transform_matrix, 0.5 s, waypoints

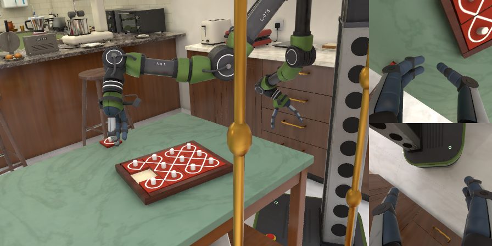R 128 -356 611, -29 33 -90, 96 9 -28, 126, tips 0 -75 146, 12 74 147, -12 74 147. L 589 532 880, 0 -2 -100, -23 97 -2, 24, tips 0 21 145, 12 -20 146, -12 -20 146. Base. Camera 49 1359 1293, 33 -87 -36, -94 -33 -7
right matrix: 0.011 0.957 -0.291 0.128 0.940 0.089 0.329 -0.356 0.340 -0.277 -0.898 0.611; gripper: 0.126; thumb: 0.000 -0.075 0.146; index: 0.012 0.074 0.147; middle: -0.012 0.074 0.147
left matrix: -0.974 -0.228 0.002 0.589 -0.228 0.973 -0.015 0.532 0.001 -0.015 -1.000 0.880; gripper: 0.024; thumb: 0.000 0.021 0.145; index: 0.012 -0.020 0.146; middle: -0.012 -0.020 0.146
base: 0.000 0.000 0.000

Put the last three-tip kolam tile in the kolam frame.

right matrix: 0.011 0.957 -0.291 0.128 0.940 0.089 0.328 -0.356 0.340 -0.277 -0.899 0.611
left matrix: -0.973 0.229 0.004 0.688 0.229 0.973 -0.003 0.439 -0.004 -0.003 -1.000 0.867; thumb: 0.000 0.022 0.145; middle: -0.012 -0.019 0.146
